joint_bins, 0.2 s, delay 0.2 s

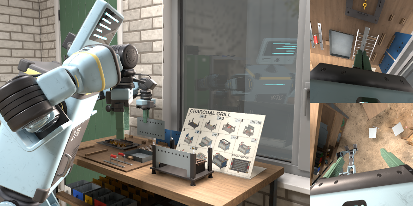R joints 148 75 -95 128 -64 108 -124, 330 -340 305, 1 0 -100, 0 -100 0, 110. L joints 122 95 -90 115 93 -100 -21, 344 513 188, -1 1 -100, 65 76 0, 2. Torso joints 445. Base. Camera 449 -1219 482, -3 99 -11, 100 3 0

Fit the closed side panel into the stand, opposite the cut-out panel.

128 128 128 128 128 128 128 255 134 101 123 123 132 129 150 0 128 128 128 128
